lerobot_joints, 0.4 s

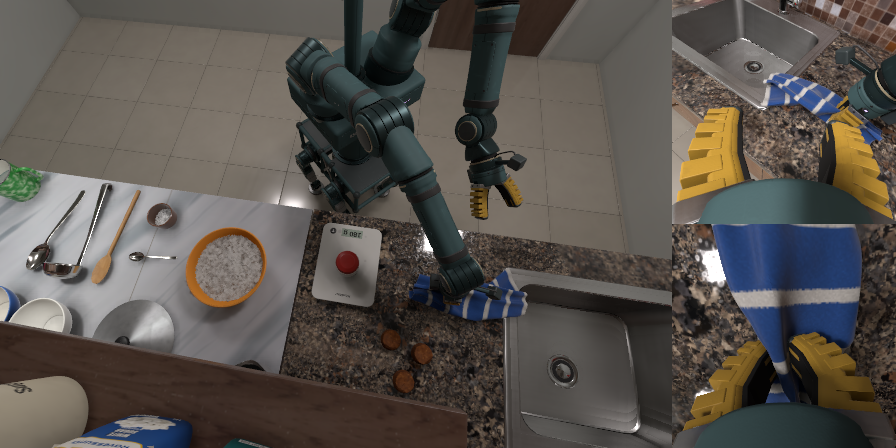R joints -4 63 -22 54 11 56 123, 743 -220 25, 14 15 -98, 71 -70 0, 10. L joints -38 42 -17 109 28 -27 153, 654 -52 170, 86 -22 -47, -25 -97 0, 62. Torso joints 76. Camera 667 -504 840, -29 17 -94, 58 81 -3
{"right_j1.pos": -3.6, "right_j2.pos": 63.5, "right_j3.pos": -21.6, "right_j4.pos": 53.5, "right_j5.pos": 10.5, "right_j6.pos": 55.8, "right_j7.pos": 123.0, "right_grip.pos": 11, "left_j1.pos": -38.1, "left_j2.pos": 42.0, "left_j3.pos": -17.4, "left_j4.pos": 108.8, "left_j5.pos": 27.8, "left_j6.pos": -26.7, "left_j7.pos": 153.3, "left_grip.pos": 71, "t1.pos": 75.9}

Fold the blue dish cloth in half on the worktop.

{"right_j1.pos": -3.6, "right_j2.pos": 63.5, "right_j3.pos": -21.6, "right_j4.pos": 53.5, "right_j5.pos": 10.5, "right_j6.pos": 55.8, "right_j7.pos": 123.0, "right_grip.pos": 8, "left_j1.pos": -38.1, "left_j2.pos": 42.0, "left_j3.pos": -17.4, "left_j4.pos": 108.8, "left_j5.pos": 27.8, "left_j6.pos": -26.7, "left_j7.pos": 153.3, "left_grip.pos": 70, "t1.pos": 75.9}
